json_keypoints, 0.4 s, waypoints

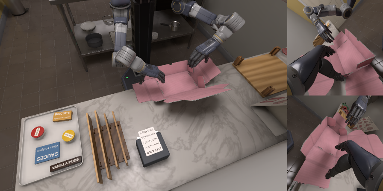R 548 -175 920, 6 6 -100, 10 99 7, 96, tips 15 -12 123, 21 102 126, 4 106 125, -13 107 122, -27 103 103. L 551 96 980, 15 -6 -99, 3 100 -6, 91, tips 15 6 125, 21 -100 125, 4 -100 125, -13 -100 122, -28 -100 105. Base. Camera 1029 -406 1567, -52 20 -83, 33 94 3
{"right": {"points": [541.0, -182.7, 1039.4, 541.8, -233.0, 916.0, 553.8, -117.9, 923.6], "thumb": [15.0, -12.1, 123.0], "index": [21.3, 101.6, 125.6], "middle": [4.0, 106.2, 125.3], "ring": [-12.6, 106.8, 121.8], "little": [-27.4, 102.9, 103.0]}, "left": {"points": [532.7, 103.9, 1098.4, 552.3, 151.8, 976.7, 549.3, 40.9, 983.3], "thumb": [14.9, 6.3, 124.6], "index": [20.7, -99.7, 125.2], "middle": [4.2, -99.8, 125.3], "ring": [-12.6, -100.4, 122.0], "little": [-27.9, -99.8, 104.8]}, "base": [0.0, 0.0, 0.000]}

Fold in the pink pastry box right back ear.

{"right": {"points": [581.7, -264.5, 1019.1, 571.4, -307.8, 893.6, 597.9, -196.0, 906.0], "thumb": [15.0, -11.5, 123.4], "index": [21.2, 105.2, 124.5], "middle": [4.3, 106.2, 125.4], "ring": [-12.5, 106.4, 121.9], "little": [-27.8, 104.8, 102.6]}, "left": {"points": [538.1, 59.2, 1058.4, 557.8, 107.2, 936.9, 555.1, -3.2, 943.1], "thumb": [15.0, 5.4, 124.5], "index": [20.7, -99.8, 125.5], "middle": [4.3, -99.2, 125.3], "ring": [-12.5, -99.9, 121.9], "little": [-27.7, -99.8, 104.7]}, "base": [-0.1, -0.2, 0.001]}
